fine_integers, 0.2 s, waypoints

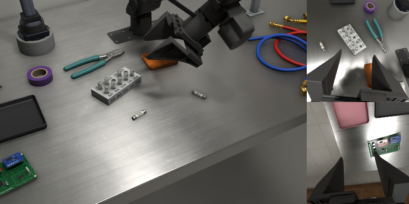R 397 -296 119, -4 1 -100, -6 100 2, 75. L 291 202 109, -29 -65 -70, -92 39 2, 75. Camera 966 -165 610, -65 37 -66, 48 88 1
39684,-29648,11863,980,-31015,-239,7500,29055,20201,10893,13447,-20061,5467,7500

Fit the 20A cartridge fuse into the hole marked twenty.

done
